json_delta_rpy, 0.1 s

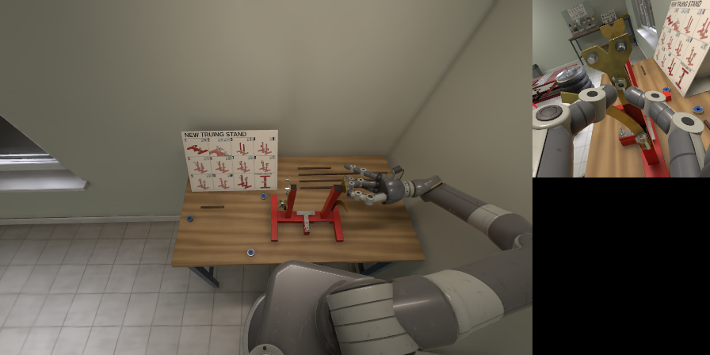R 488 -44 256, -21 98 -7, 91 17 -38, 8, tips 0 -17 176, 30 122 159, 0 14 178, -30 125 157. Base. Camera 9 172 981, 54 12 -83, 22 -98 0

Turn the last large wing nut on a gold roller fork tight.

{"arm": {"position": {"x": -1.4, "y": 6.0, "z": 0.2}, "rotation": {"roll": -0.2, "pitch": 1.1, "yaw": -0.4}}}
